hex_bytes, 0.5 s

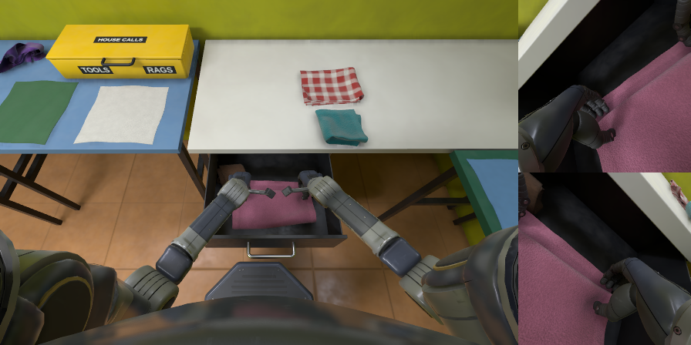R 164 812 351, 0 100 -8, -5 8 100, 34, tips 15 22 124, 21 71 125, 4 71 125, -13 71 122, -28 73 109. L -51 812 346, -1 100 -8, -5 -8 -100, 33, tips 15 -23 125, 21 -71 125, 4 -71 126, -13 -71 122, -27 -74 109. Base. Head 0 62. Camera 1445, 0 88 47, 100 0 0

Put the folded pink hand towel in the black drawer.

8067AF7FB85D8017FCCD57FC8328017FF7B08008007A48018007907FA8047A380180884C8087A6801801D887FF7B680180085C80180086980180086A8007FD85E801800800800800800
